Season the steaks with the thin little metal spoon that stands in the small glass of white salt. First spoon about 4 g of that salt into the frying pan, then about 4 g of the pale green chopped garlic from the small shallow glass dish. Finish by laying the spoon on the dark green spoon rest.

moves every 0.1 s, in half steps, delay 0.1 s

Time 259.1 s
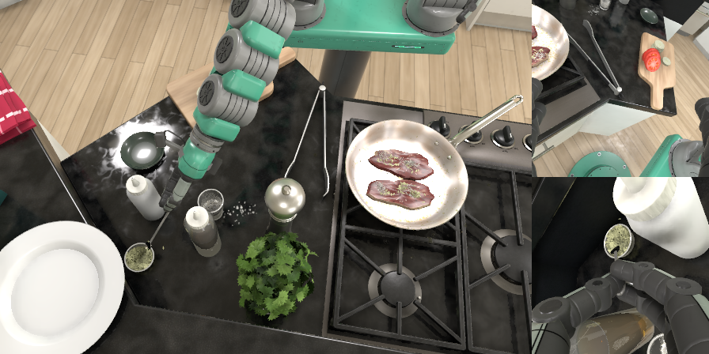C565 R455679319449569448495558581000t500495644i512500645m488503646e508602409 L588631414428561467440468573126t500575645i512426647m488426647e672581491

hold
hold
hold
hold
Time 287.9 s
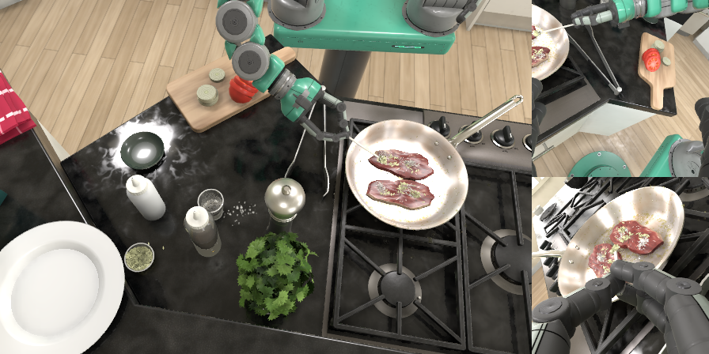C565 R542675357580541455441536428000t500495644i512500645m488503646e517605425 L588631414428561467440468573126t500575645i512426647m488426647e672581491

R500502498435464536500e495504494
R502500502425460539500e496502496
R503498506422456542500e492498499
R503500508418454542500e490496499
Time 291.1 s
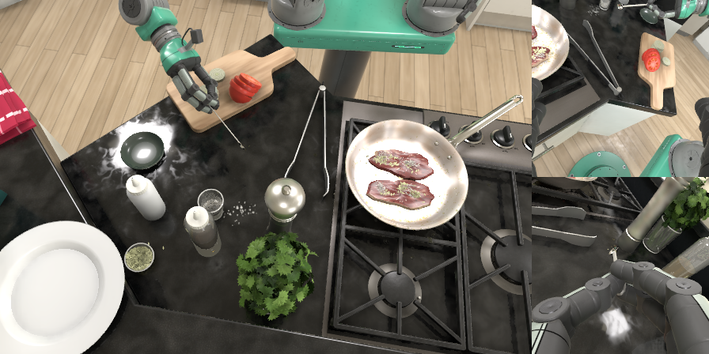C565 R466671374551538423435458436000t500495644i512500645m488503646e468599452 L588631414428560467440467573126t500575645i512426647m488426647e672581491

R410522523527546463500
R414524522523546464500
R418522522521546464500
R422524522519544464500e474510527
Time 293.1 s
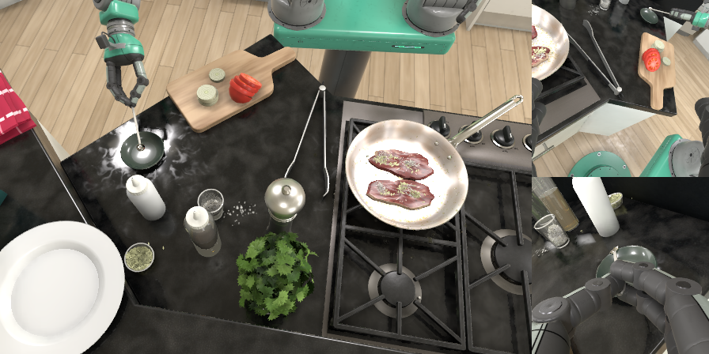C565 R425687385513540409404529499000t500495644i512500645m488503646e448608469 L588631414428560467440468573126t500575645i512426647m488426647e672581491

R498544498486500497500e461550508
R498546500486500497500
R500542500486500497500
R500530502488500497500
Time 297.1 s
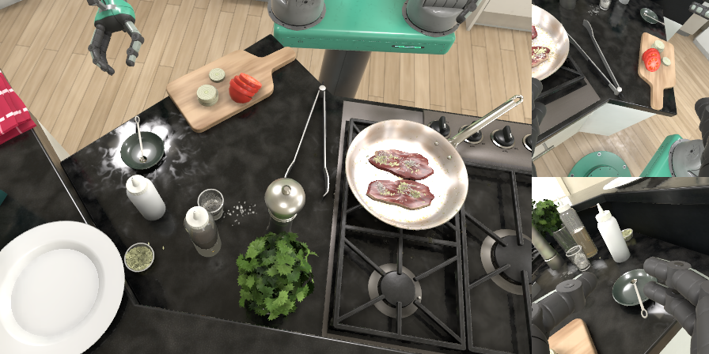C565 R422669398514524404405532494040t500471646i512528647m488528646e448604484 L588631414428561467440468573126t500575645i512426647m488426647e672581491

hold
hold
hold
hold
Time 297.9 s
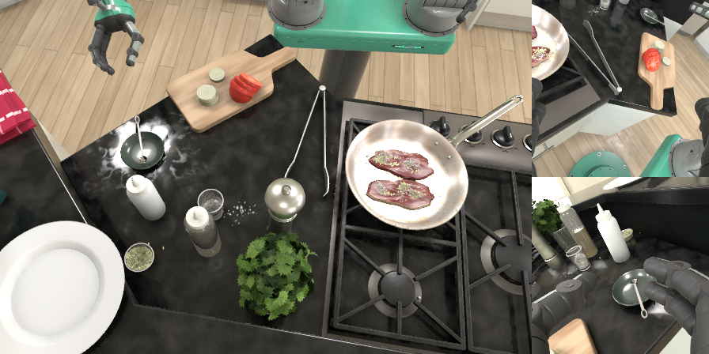C565 R422669398514524404405532494040t500471646i512528647m488528646e448604484 L588631414428561467440468573126t500575645i512426647m488426647e672581491

hold
hold
hold
hold
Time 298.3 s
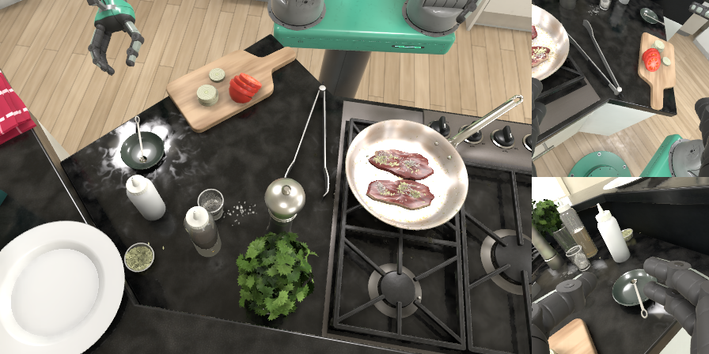C565 R422669398514524404405532494040t500471646i512528647m488528646e448604484 L588631414428561467440468573126t500575645i512426647m488426647e672581491

hold
hold
hold
hold
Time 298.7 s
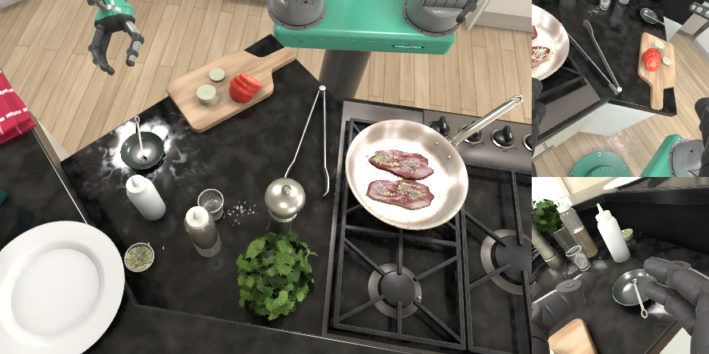C565 R422669398514524404405532494040t500471646i512528647m488528646e448604484 L588631414428561467440468573126t500575645i512426647m488426647e672581491

done
